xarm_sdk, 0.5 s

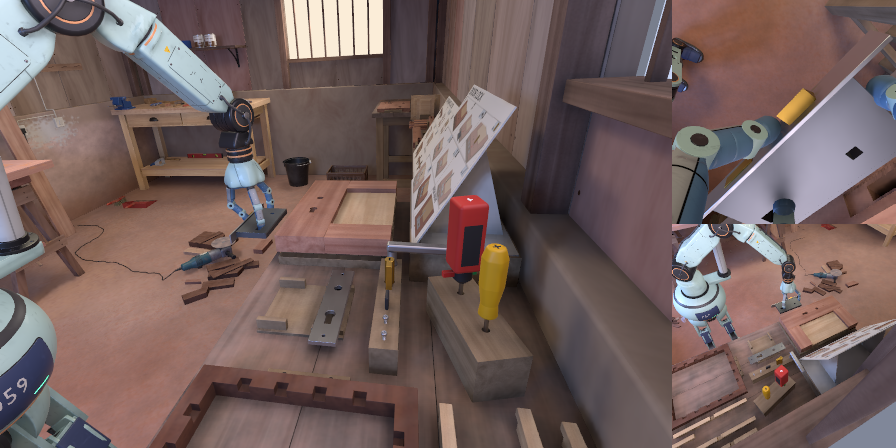R 301 466 58, 3 0 -100, 99 11 3, 78, tips 0 -11 145, 59 34 147, -53 31 147. Base. Camera 633 -343 417, -13 90 -42, 99 12 -6
arm.set_servo_cartesian([301.2, 466.4, 57.8, 178.1, 0.1, 96.5])
arm.set_gripper_position(466)
arm.move_thumb(0.0, -11.3, 145.5)
arm.move_index(58.9, 34.0, 147.1)
arm.move_middle(-53.4, 30.7, 146.6)
base.move(0.0, 0.0, 0.0)

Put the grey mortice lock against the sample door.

arm.set_servo_cartesian([313.4, 543.3, 56.2, 177.7, -0.1, 96.7])
arm.set_gripper_position(377)
arm.move_thumb(0.0, 6.6, 134.7)
arm.move_index(27.6, 16.6, 146.9)
arm.move_middle(-21.4, 13.6, 142.6)
